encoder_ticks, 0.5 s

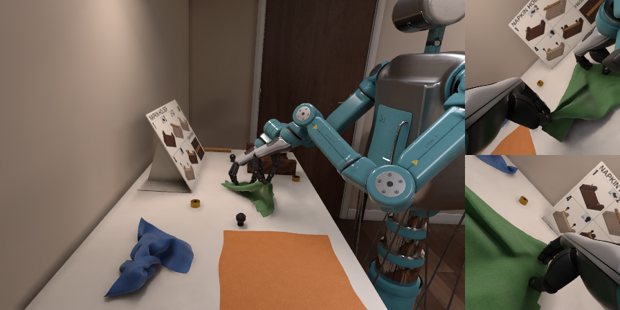R joints 38 14 -40 87 11 -73 34, 560 -113 14, 0 0 -100, 100 9 0, 38, tips 15 20 124, 21 73 125, 4 74 125. L joints 43 13 -46 106 10 -95 46, 505 64 103, 0 0 -100, -100 4 0, 0, tips 14 -37 125, 19 -51 126, 3 -48 125. Torso joints 347. Base. Camera 605 895 436, 0 -95 -30, -100 -2 4
2479,2211,1596,3037,2170,1223,2439,38,15,20,124,21,73,125,4,74,125,2537,2198,1520,3250,2167,964,2575,0,14,-37,125,19,-51,126,3,-48,125,347,0,0,2048

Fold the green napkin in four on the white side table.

2477,2209,1595,3029,2171,1227,2438,29,15,25,124,21,68,125,4,68,125,2539,2197,1520,3247,2168,964,2574,0,17,-57,118,19,-37,120,4,-44,123,347,0,0,2048
